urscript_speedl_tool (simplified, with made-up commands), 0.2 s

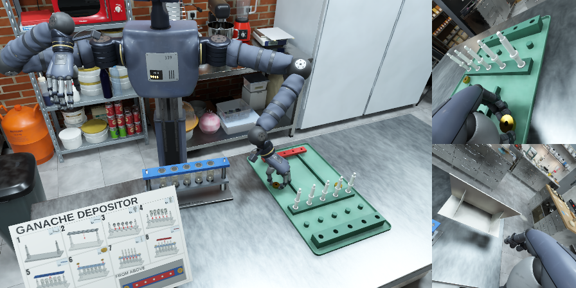R -445 512 913, 0 100 0, 9 0 -100, 96, tips 15 -12 123, 21 106 124, 4 106 125, -13 107 122, -28 104 102. L 262 893 921, 0 100 0, -91 0 41, 22, tips 15 -27 124, 23 -64 125, 6 -64 125, -10 -40 62, -21 -40 56. Base. Camera 914, 1 60 80, 100 -2 0

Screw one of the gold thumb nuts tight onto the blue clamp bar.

right: speedl(in_tool([0.000, 0.000, 0.000, 0.00, 0.00, 0.00]), a=5)
right: rq_move(0)
right: set_thumb([0.000, 0.000, 0.000])
right: set_index([0.000, 0.000, 0.000])
right: set_middle([0.000, 0.000, 0.000])
right: set_ring([0.000, 0.000, 0.000])
right: set_little([0.000, 0.000, 0.000])
left: speedl(in_tool([0.000, 0.000, 0.000, 0.00, 0.00, 0.00]), a=5)
left: rq_move(236)
left: set_thumb([0.001, -0.007, -0.002])
left: set_index([0.000, 0.000, 0.000])
left: set_middle([0.000, 0.000, 0.000])
left: set_ring([0.000, 0.000, -0.008])
left: set_little([-0.003, 0.005, -0.002])
set_base([0.000, 0.000, 0.00])
